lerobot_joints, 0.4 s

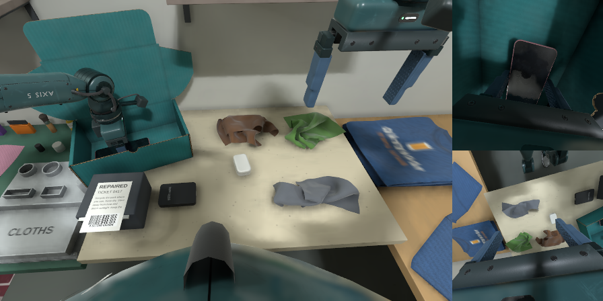R joints 129 50 -102 114 -60 97 -117, 366 -198 316, 0 0 -100, 0 100 0, 110. L joints 93 37 -116 75 -81 68 -35, 547 261 29, 0 1 -100, -94 -33 0, 72. Torso joints 430. Base. Head -3 48. Camera 108 -4 496, 67 -4 -74, -5 -100 0
{"right_j1.pos": 129.3, "right_j2.pos": 50.4, "right_j3.pos": -101.8, "right_j4.pos": 114.3, "right_j5.pos": -59.8, "right_j6.pos": 97.2, "right_j7.pos": -116.7, "right_grip.pos": 100, "left_j1.pos": 93.0, "left_j2.pos": 37.3, "left_j3.pos": -116.0, "left_j4.pos": 74.7, "left_j5.pos": -81.2, "left_j6.pos": 67.8, "left_j7.pos": -35.4, "left_grip.pos": 65, "t1.pos": 429.7, "forward.pos": 0.0, "left.pos": 0.0, "turn_left.pos": 0.0, "pan.pos": -3.1, "tilt.pos": 48.0}

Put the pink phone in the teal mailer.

{"right_j1.pos": 129.3, "right_j2.pos": 50.4, "right_j3.pos": -101.8, "right_j4.pos": 114.3, "right_j5.pos": -59.8, "right_j6.pos": 97.2, "right_j7.pos": -116.7, "right_grip.pos": 100, "left_j1.pos": 92.5, "left_j2.pos": 37.1, "left_j3.pos": -116.0, "left_j4.pos": 74.4, "left_j5.pos": -81.4, "left_j6.pos": 67.4, "left_j7.pos": -35.5, "left_grip.pos": 56, "t1.pos": 429.7, "forward.pos": 0.0, "left.pos": 0.0, "turn_left.pos": 0.0, "pan.pos": -3.1, "tilt.pos": 48.0}
